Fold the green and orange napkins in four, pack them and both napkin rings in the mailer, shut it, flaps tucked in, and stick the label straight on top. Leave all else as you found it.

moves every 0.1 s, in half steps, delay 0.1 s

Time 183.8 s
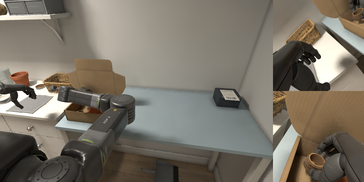C531 R416628439491593535534469589034t515520624i520570625m504568625r487563622l472565609e484589365 L352608413506599516465517408060t515491624i521416625m504416625r488415622l473413609e275580340

R501534498
R501520498
R501508498e496498501
hold
hold
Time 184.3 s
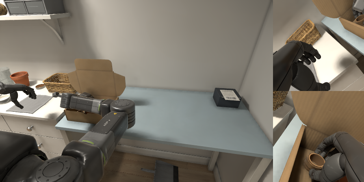C531 R416635439491593536534469589034t514520624i521569625m505568625r487563622l472565609e484594365 L352608413506598516465517408060t515491624i521416625m504416625r488415622l473413609e275580340

hold
Rt500510498i500495499m500496498 L508498500500506500500t500496500i500503500m500503500r500503500l500504500
R501496498t500503500i500498500m500499500 L515498502501512502500t500490500i500509500m500508500r500508500l500509500
Rt500499500i500501500m500501500r500501500l500501500 L526500505499522502500t500487500i500512500m500512500r500512500l500513500
R502494499t500499500i500501500m500501500r500502500l500502500 L533502507499530504500t500499500i500501500m500501500r500506500l500505500
R502488499t500499500i500502500m500502500r500503500l500503500 L540502509497536505500t500495500i500502500m500501500r500505500l500504500
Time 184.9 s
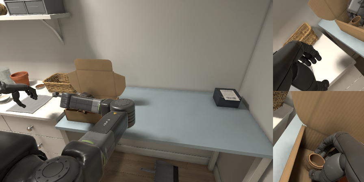C531 R416635439491593536534469589037t514518625i521571626m505569626r487564622l472566609e484593365 L355609414507599515454516413040t515481624i521426625m504425625r488425622l473424609e277581343

R501478498t500498500i500502500m500502500r500503500l500503500 L543502510497538505500t499500500i500502500m500502500r500503500l500502500
R501460498t500496500i500506500m500507500r500507500l500507500 L543500510499538502500t500496500i500505500l500503500
R499440498t501494500i500507500m500509500r500512500l501512500 L544502508499538502500t500496500i500505500m500505500r500502500
R500422494501500498500t501497500r500512500e500458506 L544502508499538504500i500502500m500501500
R501410489t501500500l500508500e502450506 L543502510499538504500t501491498i500504499m500502499
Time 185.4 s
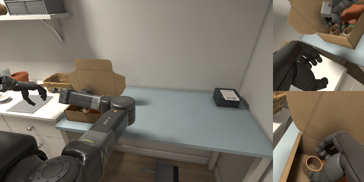C531 R416627440491593536534469589047t514514625i521576626m505576626r487572622l472574609e484590365 L365610416507599511429513431036t515479624i521428625m504427625r488428622l473427609e282584352

R503402476505498494500e509446502 L543502510497536505500t500499500i500501500m500501500
R504402459508496491500t500502500e514446498 L542502508497536505500t500495499i500504500m500502500
R508404441509494489500e519448494 L544502508499538504500t499503501i500499501
R509408433511492486500e521450492 L545502510499538504500i500499500
R510410436512492486500e517446489 L543502510499538504500
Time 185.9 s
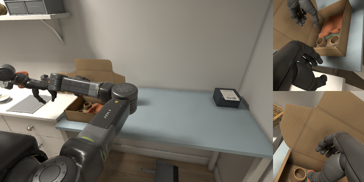C531 R417603432496591540530463588050t515514625i521579626m505579626r487579622l472582609e487576365 L376611419506600506409508459027t515473624i521432625m504430625r488429622l473427609e291587364

R512410448514494485500e513444488 L542502508497538505500t500502500
R517412480512494486500e513450488 L542502508497538505500
R524416512512494484500e513458488 L545504510499538504500
R532416543512494486500e512460486 L545502512499538504500
R532416557512494486500e511464486 L543500510499538504500
